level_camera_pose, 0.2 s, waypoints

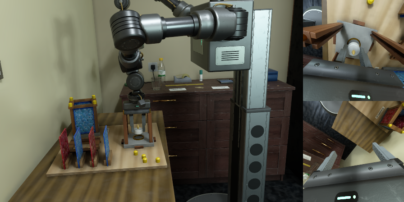R -140 93 1441, 0 100 0, -66 0 -75, 110. L -75 419 1081, -1 100 0, -100 -1 -7, 36. Base. Camera 488, -1 27 96, 100 5 0
R465523610500600500434500425110 L481605520499600500400499493036 B500500500

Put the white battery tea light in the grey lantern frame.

L481605520499600500400499493031
